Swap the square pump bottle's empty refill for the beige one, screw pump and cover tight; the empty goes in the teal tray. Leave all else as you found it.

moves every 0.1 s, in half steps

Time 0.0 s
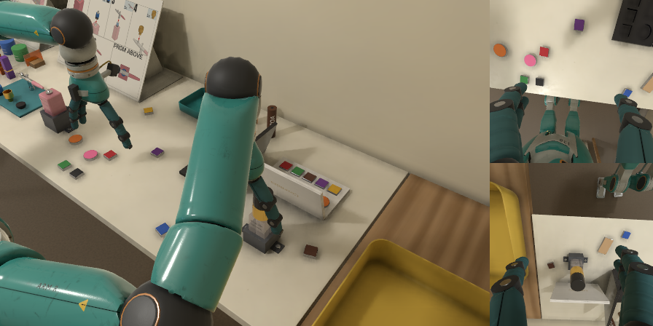C542 R498633370501600500415501553126t500425646i512574647m488574647e481602302 L422645436500600500585500447126t500575645i512426647m488426647e355597469

hold
E510499
E534498
E567495
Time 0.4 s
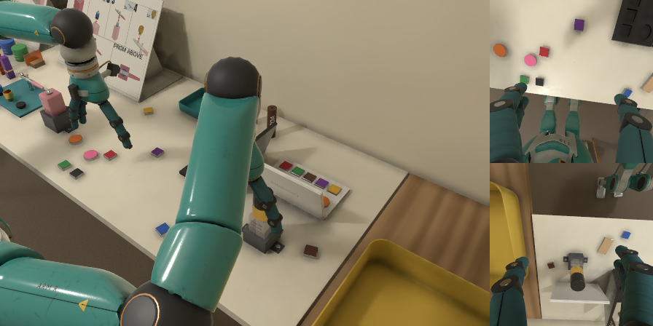C542 R498633370501600500415501553126t500425646i512574647m488574647e481602302 L422645436500600500585500447126t500575645i512426647m488426647e355597469

E598493
E620492
E626491
E615492
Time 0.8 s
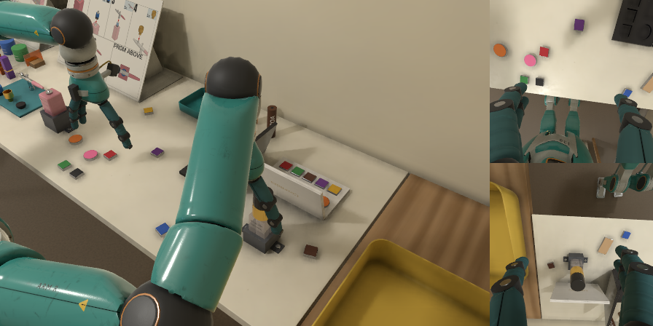C542 R498633370501600500415501553126t500425646i512574647m488574647e481602302 L422645436500600500585500447126t500575645i512426647m488426647e355597469

E588494
E553496
hold
hold
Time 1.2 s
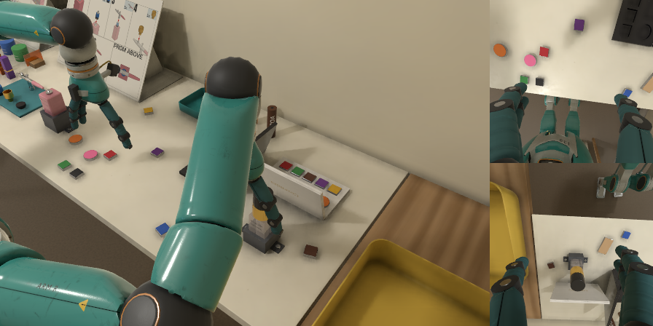C542 R498633370501600500415501553126t500425646i512574647m488574647e481602302 L422645436500600500585500447126t500575645i512426647m488426647e355597469

hold
hold
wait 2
L490496503500514500500t500495500i500505500m500505500
L476492505500530500500t500488500i500512500m500512500
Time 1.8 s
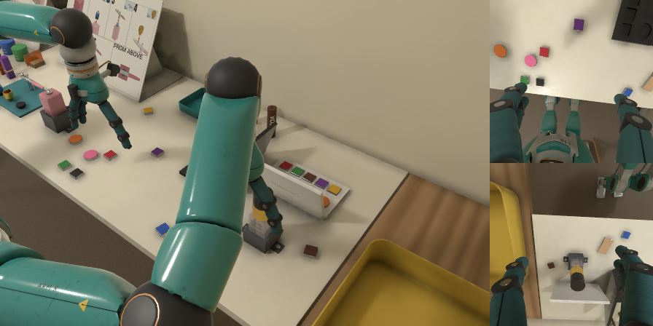C542 R498633370501600500415501553126t500425646i512574647m488574647e481602302 L421644437500600500582500443126t500574646i512427647m488427647e354597469

L463490508500536500500t500488500i500512500m500512500
L455486510500536500500t500490500i500511500m500511500
L450484511500534500500t500493500i500511500m500511500
L447484510500534500500t500495500i500511500m500511500
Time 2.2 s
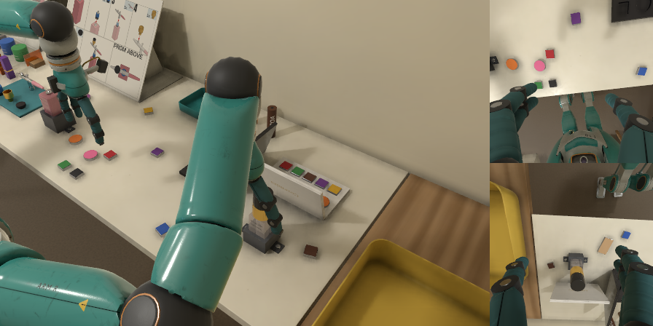C542 R498633370501600500415501553126t500425646i512574647m488574647e481602302 L412641439500600500565500424101t500560646i512442647m488442647e346598473

L449486512500536500500t500495500i500511500m500511500
L449484512500536500500t500494500i500511500m500511500
L455486510501536502500t500492500i500511500m500511500e456484509
L462488506501534502500t500492500i500511500m500511500e460476503
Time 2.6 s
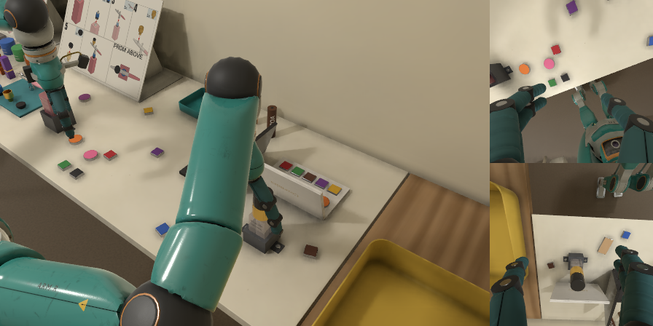C542 R498633370501600500415501553126t500425646i512574647m488574647e481602302 L401638441501600500542500409080t500553646i512456647m488456647e337597476

L471490505500534503500t500491500i500511500m500511500e470486503
L481494505498534501500t500491500i500505500m500505500
L492496503500520500500t500491500i500505500m500505500
L498498501500506500500t500491500
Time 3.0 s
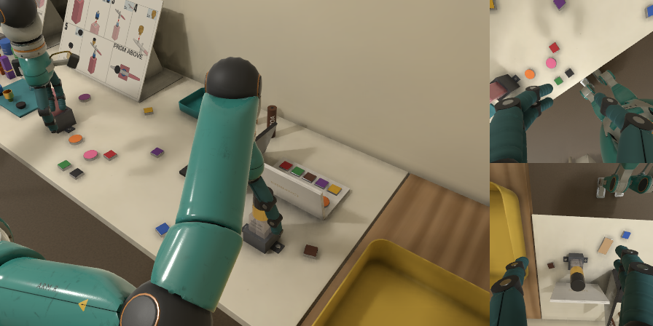C542 R498633370501600500415501553126t500425646i512574647m488574647e481602302 L397637442501600500521500402061t500542646i512465647m488465647e332595477

Lt500498499i500504499m500504499
Lt500488498i500511498m500511498
Lt500497500i500502500m500502500
Lt500487498i500507499m500507499 B504497497
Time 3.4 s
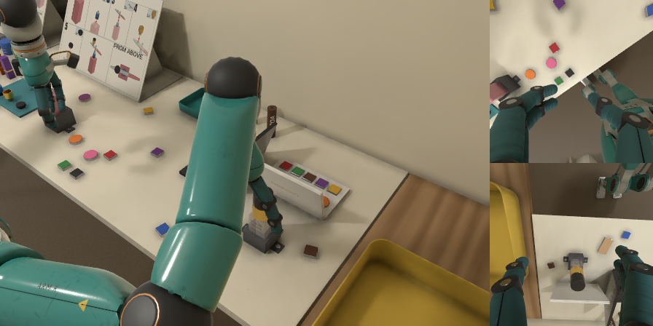C542 R498633370501600500415501553126t500425646i512574647m488574647e481602302 L397637442500600500521500402044t500533645i512472646m488472646e332595477

Lt500501501i500495501m500495501 B511491491
B519483484
Lt500505501 B526477479
Li500497500 B532472474
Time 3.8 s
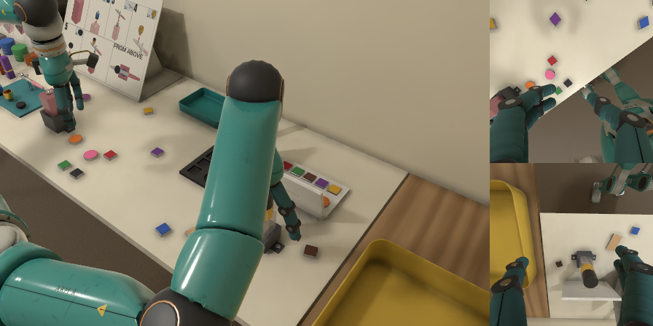C542 R508633367501600500418501557126t500425646i512574647m488574647e488602300 L409637443501600500517500401048t500533646i512468647m488468647e347596481

B537468470
B540465467
L503502500 B541464466
B540465466
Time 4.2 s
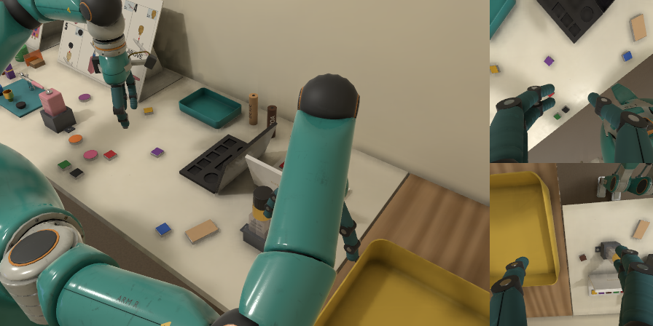C542 R530633358501600500424501564126t500425646i512574647m488574647e504602293 L440637443500600500507500400050t500534646i512467647m488468647e380596487

B538466468
B535469470
B531473474
B525479479
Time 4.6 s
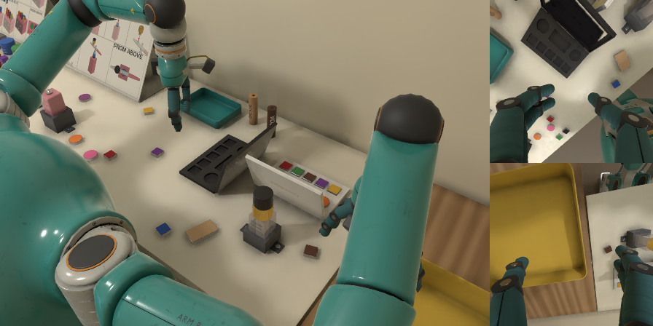C542 R550633347501600500430501571126t500425646i512574647m488574647e518602285 L468637440500600500498500400050t500534646i512467647m488468647e412596489

B518485485
B510491492
hold
hold
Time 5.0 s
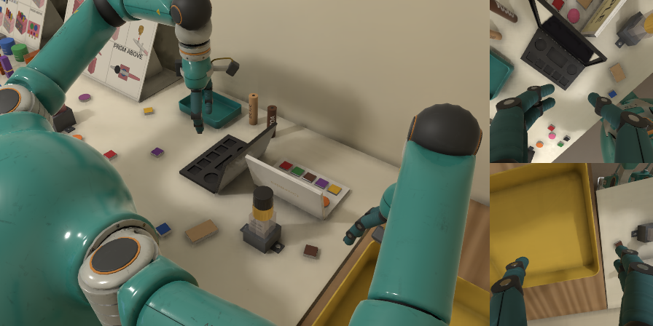C542 R557633343501600500432501573126t500425646i512574647m488574647e522602282 L477637438500600500495500400050t500534646i512467647m488468647e423596489

hold
hold
hold
hold
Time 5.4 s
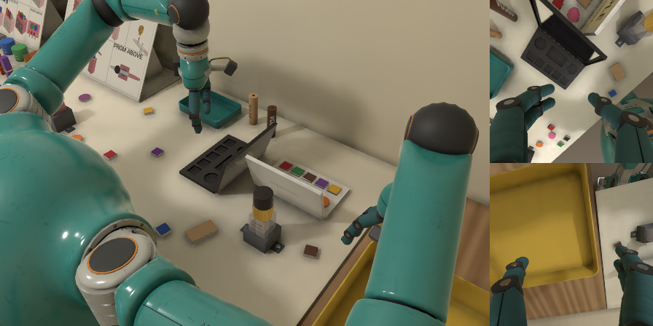C542 R556633343501600500432501573126t500425646i512574647m488574647e522602282 L476637439500600500495500400050t500534646i512467647m488468647e423596489

hold
R487500513500496500500t500502500i500498500m500498500
R471502528500494500500t500511500i500489500m500489500
R457502543500492500500t500512500i500488500m500488500
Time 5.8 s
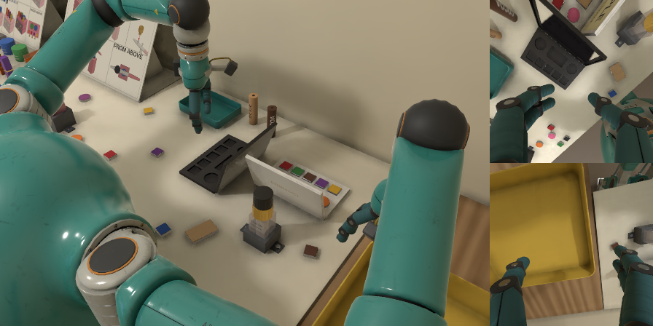C542 R553633346501600500430501572124t500429646i512570647m488570647e523602283 L476637439500600500495500400050t500534646i512467647m488468647e423596489

R447502552500492500500t500510499i500489499m500489499
R442504559500492500500t500507499i500490499m500490499
R441504560500492500500t500506500i500489500m500489500
R438502561499492502500t500506500i500488500m500488500
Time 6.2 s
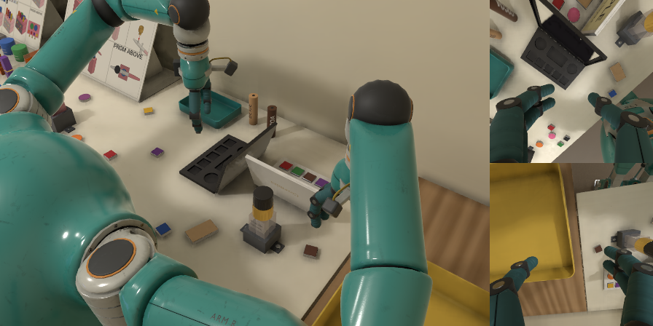C542 R541634359501600500426501567097t500441645i512555646m488555646e527602290 L476637439500600500495500400050t500534646i512467647m488468647e423596489

R437502562500490503500t500506500i500489500m500489500
R440504562502490501500t500508500i500495500m500495500e520486553
R441504560500492500500t500508500i500496500m500496500
R438504561500492500500i500499500m500499500
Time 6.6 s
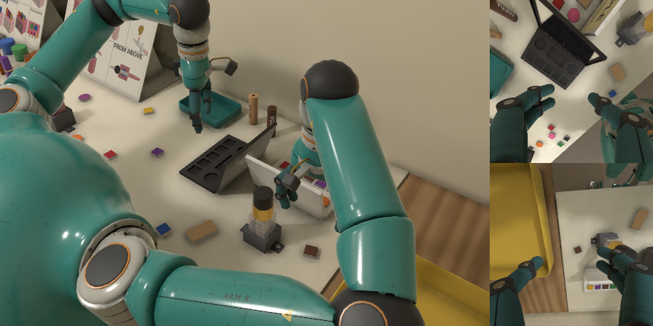C542 R528634372501600500421501562079t500449646i512546647m488546647e532600302 L476637439500600500495500400050t500534646i512467647m488468647e423595489

R439508559500492500500t500504501i500492500m500492500
R441510560502492501500t500501500i500499500m500499500
R442514559502492501500t500501500i500498500m500498500
R447518552500492500500t500502499i500502500m500502500
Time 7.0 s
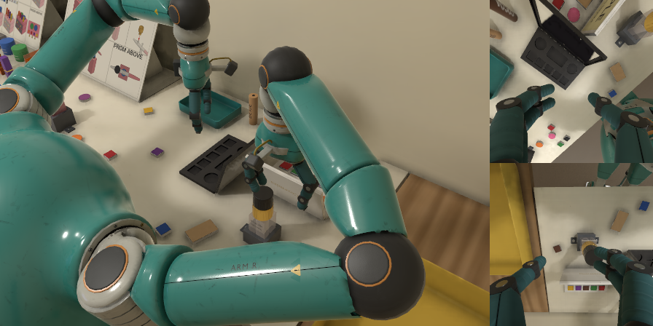C542 R514637386501600500418501557072t500453646i512542647m488542647e535596316 L476637439500600500495500400050t500534646i512467647m488468647e423595489

R456516544500492500500i500502500m500502500
R470512532502492501500t500502500
R478508521502492501500
R490504510
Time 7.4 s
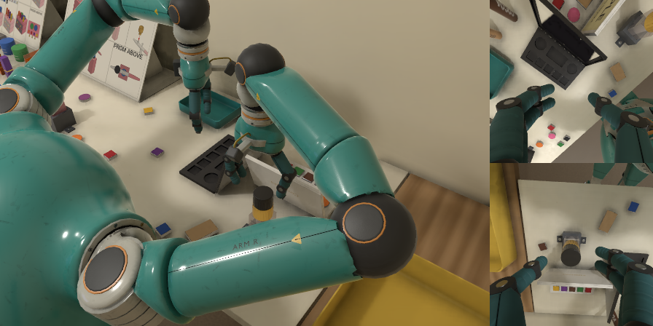C542 R507640393501600500415501552072t500455645i512544647m488544647e535594325 L476637439500600500495500400050t500534646i512467647m488468647e423595489

hold
R500500500
hold
R502504501t500504500i500496500m500496500
R509516505499504502500t500505500i500495500m500495500
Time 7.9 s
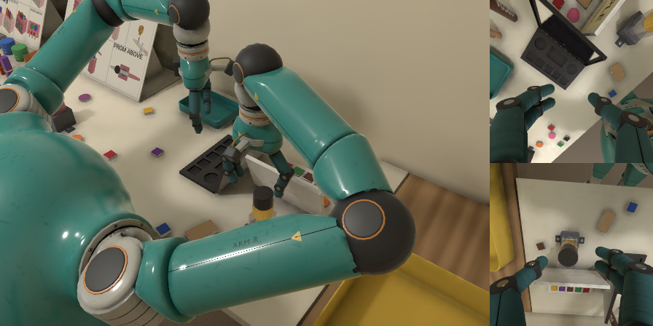C542 R507640394501600500414501551070t500456646i512543647m488543647e535594326 L476637439500600500495500400050t500534646i512467647m488468647e423595489

R517530508499510502500t500505500i500495500m500495500
R517548508502514501500t500505500i500495500m500495500
R511560506502514501500t500505500i500495500m500495500
R504558501500512500500t500505500i500495500m500495500e507520501
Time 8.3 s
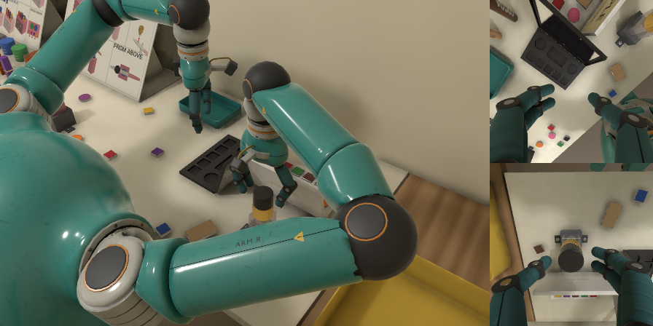C542 R510650395500600500419500559058t500462646i512537647m488537647e536597325 L476637439500600500495500400050t500534646i512467647m488468647e423595489

R502548501500512500500t500505500i500495500m500495500
R500536500500512500500t500505500i500495500m500495500
R500524500500512500500t500505500i500495500m500495500
R500514500t500505500i500495500m500495500
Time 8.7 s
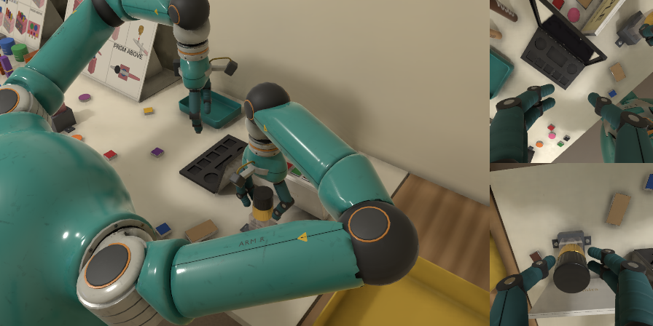C542 R510658395500600500425500566047t500468646i512532647m488532647e537599326 L476637439500600500495500400050t500534646i512467647m488468647e423596489

Rt500505500i500495500m500495500
Rt500505500i500495500m500495500
Rt500506500i500495500m500495500
Rt500501500i500495500m500495500
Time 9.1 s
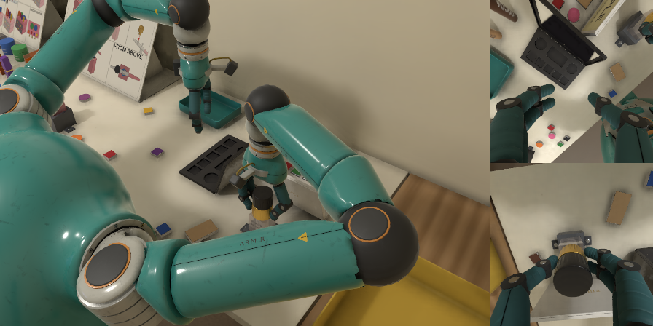C542 R510659395500600500425500566037t500473646i512527647m488527647e537599326 L476637439500600500495500400050t500534646i512467647m488468647e423596489

Rt500501500i500499500m500499500
Rt500513496i500491498m500491498
Rt500526490i500483494m500483494
Rt500533484i500476491m500476491
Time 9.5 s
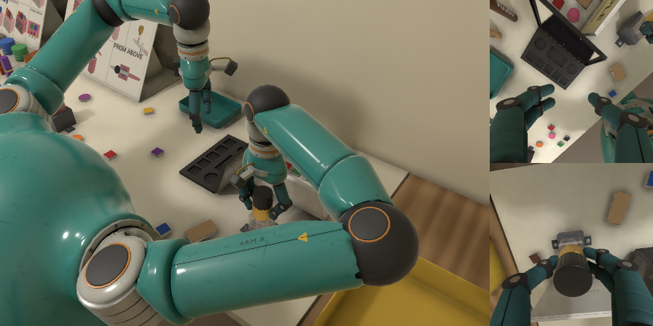C542 R510659395500600500425500566032t500475645i512525647m488525647e537599326 L476637439500600500495500400050t500534646i512467647m488468647e423596489

Rt500531485
Rt500531486i500475491m500475491
R500498500500478500500
R500498500500434500500
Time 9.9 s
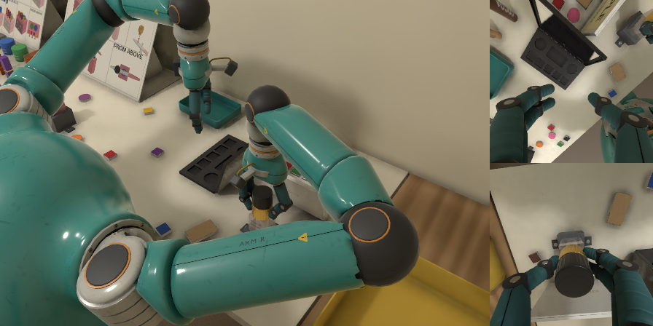C542 R510659395500600500421500562031t500476645i512525647m488524646e537599325 L476637439500600500495500400050t500534646i512467647m488468647e423596489

R499498502500402500500e503506502
R499498502502392501500
R499498502502390501500
R499498502500392500500
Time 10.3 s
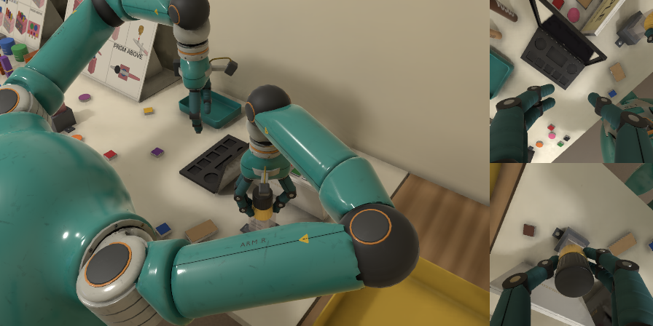C542 R510659396499600500400499492031t500476645i512525647m488524646e538600326 L476637439500600500495500400050t500534646i512467647m488468647e423596489

R499498502500392500500
R499498502502392501500
R499498502502390501500
R497498500500392500500
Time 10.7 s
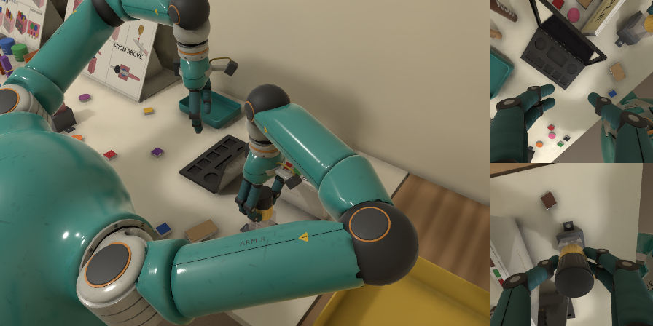C542 R510659396500600500437500423031t500476645i512525647m488524646e538600326 L476637439500600500495500400050t500534646i512467647m488468647e423596489

R497498500500392500500
R497498500502392501500
R498498499502392501500
R498498499502392501500
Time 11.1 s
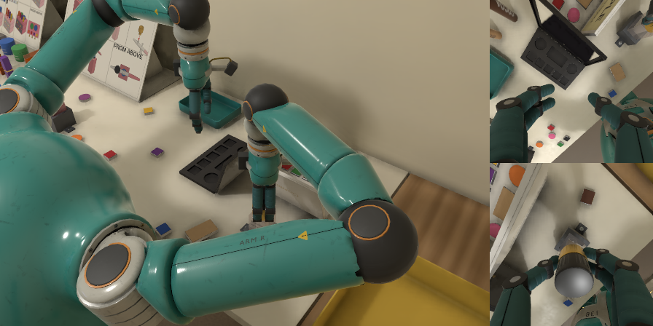C542 R509658396500600500511500401031t500476645i512525647m488524646e537599326 L476637439500600500495500400050t500534646i512467647m488468647e423596489

R500498500502392501500
R500498500502392501500
R498498499502392501500e503508500
R498500499502392501500
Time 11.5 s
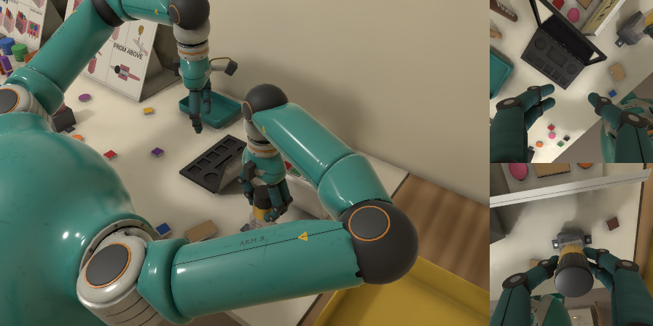C542 R509658396500600500579500439031t500476645i512525647m488524646e538600326 L476637439500600500495500400050t500534646i512467647m488468647e423596489

R498500499502392501500e497494498
R498498499502394501500
R498498499499392502500
R500498500499392502500e504510501
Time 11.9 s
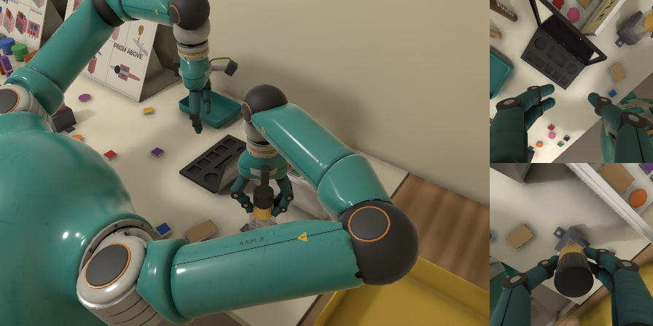C542 R509658395500600500599500514031t500476645i512525647m488524646e537599326 L476637439500600500495500400050t500534646i512467647m488468647e423596489

R500498500500392503500
R501498498500392503500e498496496
R501498498502392501500
R501498498500392500500
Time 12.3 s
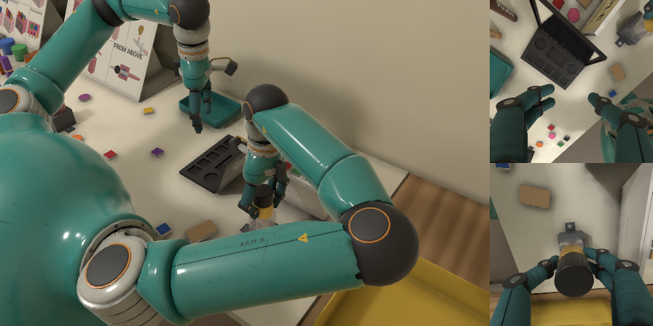C542 R509658395500600500558500581031t500476645i512525647m488524646e537599325 L476637439500600500495500400050t500534646i512467647m488468647e423596489

R501500498500392500500t500530486i500474490m500475490e503508502
R500500500499392502500
R500498500499416502500
R500498500500460500500
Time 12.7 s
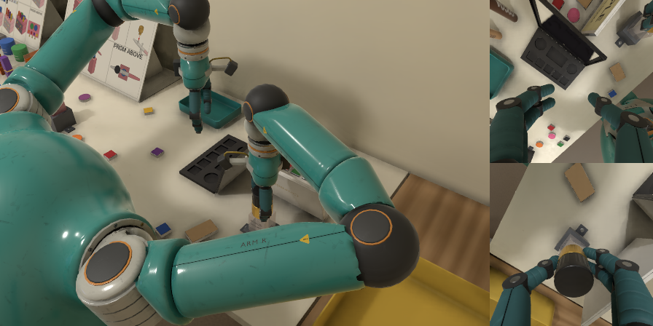C542 R510658395500600500489500599031t500476645i512524646m488524646e538600326 L476637439500600500495500400050t500534646i512467647m488468647e423595489

hold
hold
Rt500523491i500480494m500481494
R500500500500502500500t500508497i500493498m500493498
R500500500500504500500t500499500i500501500m500501500
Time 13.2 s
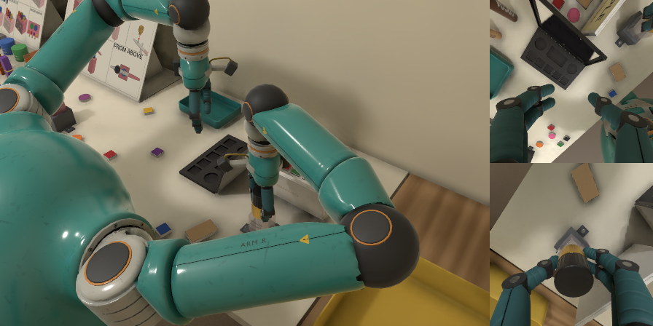C542 R510658395500600500485500599033t500475645i512525647m488525647e538600325 L476637439500600500495500400050t500534646i512467647m488468647e423595489

R500500500500512500500t500498500i500502500m500502500
R500500500500546500500t500498500i500503500m500503500e500502500
R500500500500584500500t500497500i500504500m500504500
R500500500499604502500t500494500i500505500m500505500
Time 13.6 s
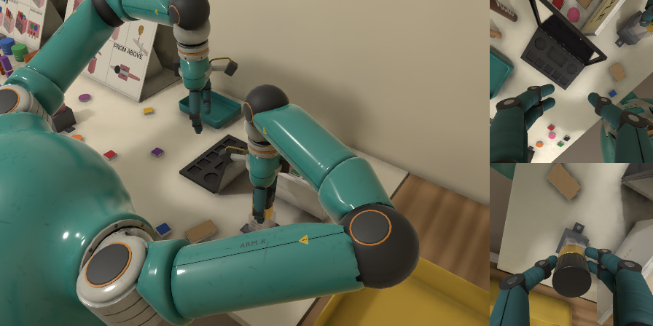C542 R510658395500600500528500596040t500471645i512529647m488528647e538600325 L476637439500600500495500400050t500534646i512467647m488468647e423596489

R499498502498606499500e499494502
R499500502498606499500t500497500
R499500502500606500500
R500500500500606500500e498496499
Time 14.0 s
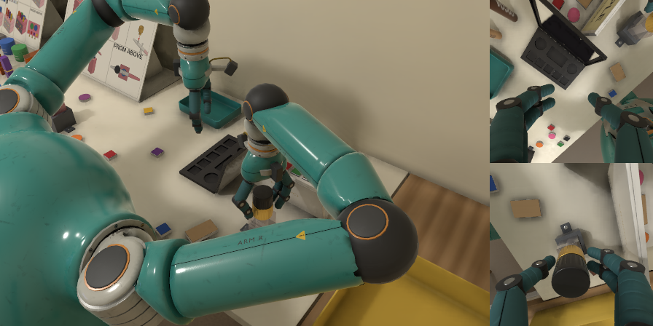C542 R509658395500600500588500548047t500467645i512531647m488531647e537598325 L476637439500600500495500400050t500534646i512467647m488468647e423596489

R500500500498606499500
R500500500498606499500
R499500502500606500500e497494500
R499500502500608500500
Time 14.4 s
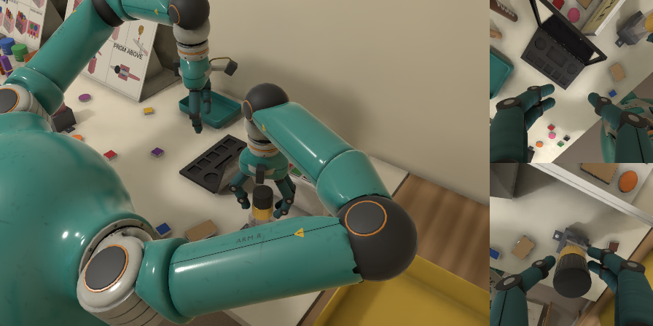C542 R509658396499600500596501471047t500467645i512532647m488531647e536597325 L476637439500600500495500400050t500534646i512467647m488468647e423595489

R502500501498606499500
R502500501500606497500e497494500
R500500500500606497500
R500500500500606500500
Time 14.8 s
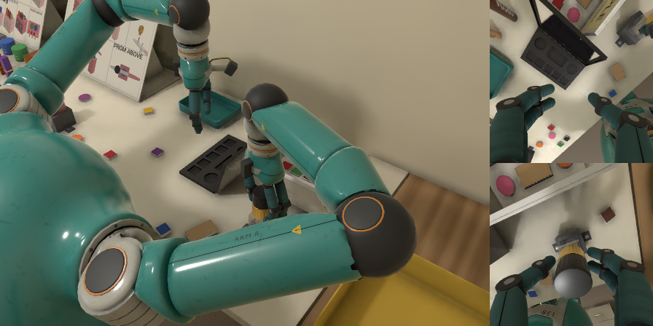C542 R509658396500600500547500412047t500467645i512532647m488531647e536595325 L476637439500600500495500400050t500534646i512467647m488468647e423596489

R502500501500606500500e498496499
R502500501498608499500
R500500500498606499500
R500500500500604500500e497494498
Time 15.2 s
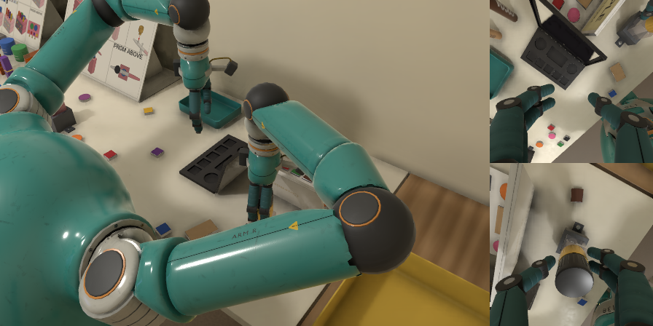C542 R510658396500600500479500402047t500467645i512532647m488531647e535593325 L476637439500600500495500400050t500534646i512467647m488468647e423596489

R501500498500598500500
R501500498500564500500
hold
R500500500500504500500
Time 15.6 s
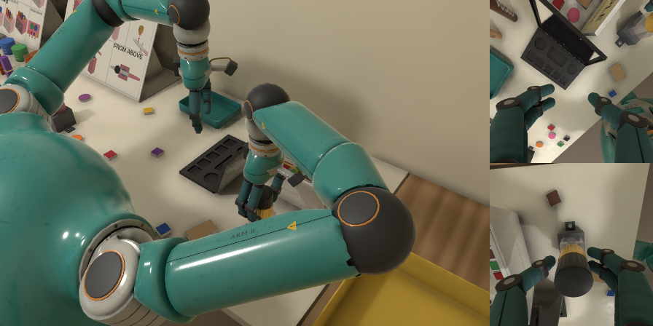C542 R510658396500600500437500422047t500467645i512532647m488531647e534593325 L476637439500600500495500400050t500534646i512467647m488468647e423596489

hold
hold
Rt500504500i500496500m500496500
Ri500495500m500495500
Rt500505500i500495500m500495500
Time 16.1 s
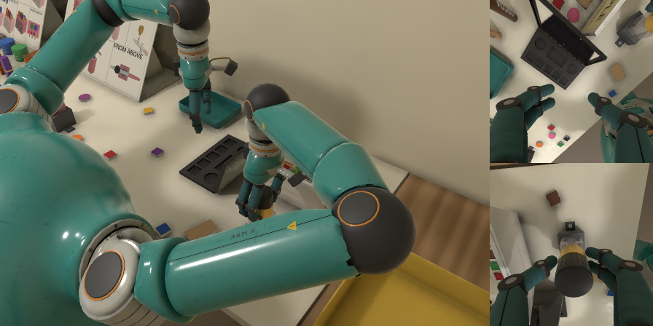C542 R510658396500600500437500423040t500471645i512528647m488528647e534593325 L476637439500600500495500400050t500534646i512467647m488468647e423596489

Rt500504500i500495500m500495500
Rt500504500i500495500m500495500
Rt500504500i500495500m500495500
Rt500505499i500496499m500496499
Rt500517494i500487496m500487496
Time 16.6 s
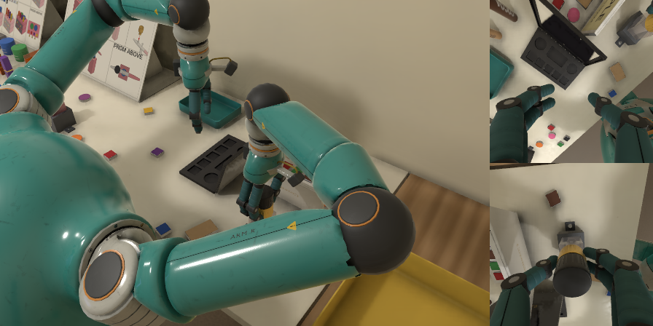C542 R510658396500600500437500423034t500473646i512525647m488525647e534593325 L476637439500600500495500400050t500534646i512467647m488468647e423596489

Rt500528488i500478492m500479492
Rt500531486i500476491m500476491
R500500500500492500500i500475491m500475491
R499498502500456500500
